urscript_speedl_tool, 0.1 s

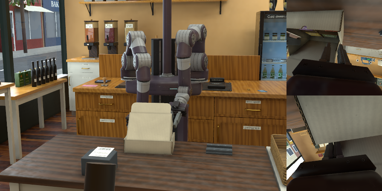R -65 495 1725, -25 14 -96, 97 -3 -25, 6. L 136 481 1736, -36 61 -71, 89 1 -45, 25. Base. Camera 593, 0 19 98, 100 1 0

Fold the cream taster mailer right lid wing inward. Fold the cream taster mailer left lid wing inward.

speedl(in_tool([0.000, 0.000, 0.000, 0.00, 0.00, 0.00]), a=5) # right
rq_move(255) # right
speedl(in_tool([0.013, -0.033, -0.097, 0.02, 0.47, 0.97]), a=5) # left
rq_move(176) # left
set_base([0.000, 0.000, 0.00])
